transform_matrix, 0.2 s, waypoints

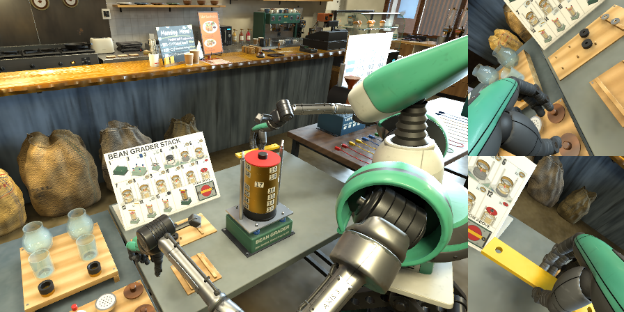R 563 -267 241, 5 9 -100, 91 -42 0, 22, tips 16 28 124, 20 66 125, 4 65 125, -12 64 122, -28 62 110. L 548 351 155, 0 1 -100, -91 41 0, 37, tips 15 -21 125, 24 -73 126, 6 -73 125, -10 -40 66, -21 -39 59. Base. Camera 64 758 790, 45 -77 -45, -86 -52 1
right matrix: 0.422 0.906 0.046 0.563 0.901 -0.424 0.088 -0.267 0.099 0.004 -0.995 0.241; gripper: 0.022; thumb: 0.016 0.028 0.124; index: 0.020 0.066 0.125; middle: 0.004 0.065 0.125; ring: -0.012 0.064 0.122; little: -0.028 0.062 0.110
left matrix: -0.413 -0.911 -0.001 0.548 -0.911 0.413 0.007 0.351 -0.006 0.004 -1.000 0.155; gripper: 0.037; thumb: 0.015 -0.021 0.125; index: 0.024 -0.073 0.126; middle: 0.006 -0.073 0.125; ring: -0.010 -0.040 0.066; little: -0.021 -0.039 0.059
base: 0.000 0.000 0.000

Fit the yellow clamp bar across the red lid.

right matrix: 0.420 0.907 0.039 0.557 0.902 -0.422 0.090 -0.250 0.098 -0.002 -0.995 0.256; gripper: 0.007; thumb: 0.015 0.055 0.114; index: 0.020 0.050 0.120; middle: 0.005 0.056 0.122; ring: -0.012 0.060 0.121
left gripper: 0.036; index: 0.024 -0.073 0.125; middle: 0.006 -0.073 0.126
